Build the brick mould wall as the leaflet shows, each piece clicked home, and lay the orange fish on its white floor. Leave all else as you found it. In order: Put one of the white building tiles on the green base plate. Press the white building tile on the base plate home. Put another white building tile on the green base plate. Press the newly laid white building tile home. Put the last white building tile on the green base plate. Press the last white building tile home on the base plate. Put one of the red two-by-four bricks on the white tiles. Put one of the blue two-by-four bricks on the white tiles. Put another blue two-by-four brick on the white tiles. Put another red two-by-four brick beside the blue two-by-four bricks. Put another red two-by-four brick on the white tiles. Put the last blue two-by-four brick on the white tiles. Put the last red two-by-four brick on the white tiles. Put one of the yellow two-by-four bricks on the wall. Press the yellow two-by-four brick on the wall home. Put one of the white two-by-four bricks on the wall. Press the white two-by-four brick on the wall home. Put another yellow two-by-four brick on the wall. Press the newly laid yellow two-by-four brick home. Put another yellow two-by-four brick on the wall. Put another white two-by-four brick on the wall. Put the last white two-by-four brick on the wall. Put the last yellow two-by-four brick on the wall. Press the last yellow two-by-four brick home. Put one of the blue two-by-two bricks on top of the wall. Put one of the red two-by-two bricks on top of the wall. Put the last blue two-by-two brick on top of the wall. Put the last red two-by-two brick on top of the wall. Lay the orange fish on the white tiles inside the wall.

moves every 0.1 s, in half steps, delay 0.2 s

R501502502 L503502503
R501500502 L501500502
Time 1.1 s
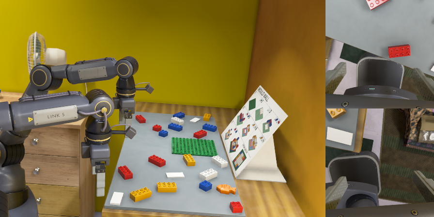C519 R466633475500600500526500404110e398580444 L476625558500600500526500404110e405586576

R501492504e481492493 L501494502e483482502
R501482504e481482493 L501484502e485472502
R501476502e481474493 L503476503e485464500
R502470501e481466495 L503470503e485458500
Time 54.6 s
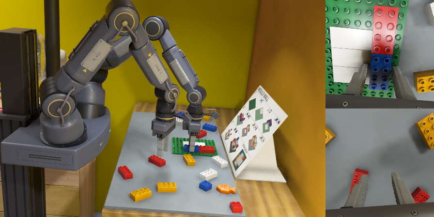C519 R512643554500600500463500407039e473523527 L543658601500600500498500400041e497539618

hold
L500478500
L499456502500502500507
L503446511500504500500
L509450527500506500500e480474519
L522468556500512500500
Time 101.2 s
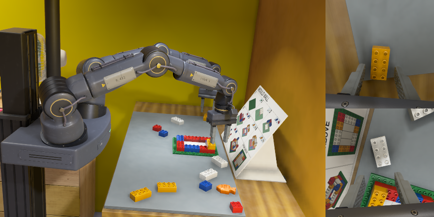C519 R569643583500600500408500460048e498561557 L572653707500600500403500524048e501575678

R498538491500496500500
R497524497
hold
hold
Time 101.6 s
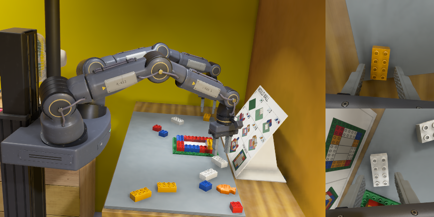C519 R570652578500600500413500450048e500565554 L572653707500600500403500524048e501575678

R499500498
hold
R497504497
R497514497
R499524498
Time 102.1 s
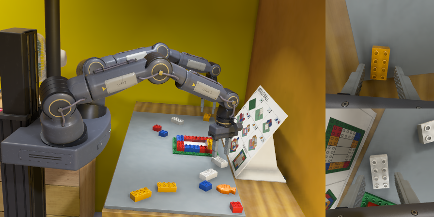C519 R570653578500600500413500450048e500565554 L572653707500600500403500524048e501575678

R499530498
R499528498501500498470
R497518497
R497508497500500500500
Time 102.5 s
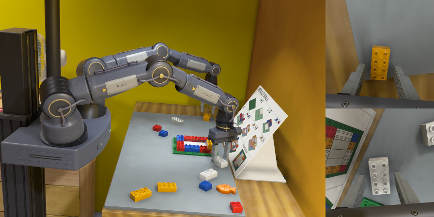C519 R570658577500600500413500450048e501568555 L572653707500600500403500524048e501575678

R498504499
hold
hold
hold
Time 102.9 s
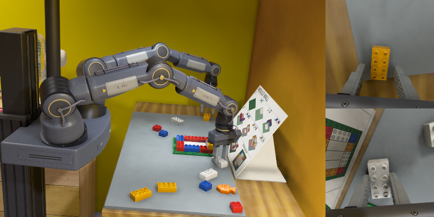C519 R570660577500600500413500450031e502569555 L572653707500600500403500524048e501575678

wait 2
R496480499
R493456502500494500500
R484438514500480500500
R474438528500464500500
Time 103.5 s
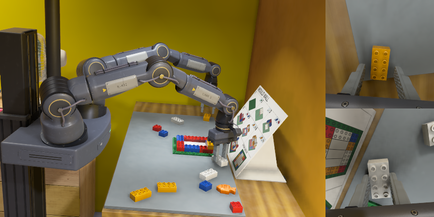C519 R570657578500600500414500450031e501568555 L572653707500600500403500524048e501575678

R467452539500450500500
R460474547500440500500
R458492549500438500500
R457498551500436500500
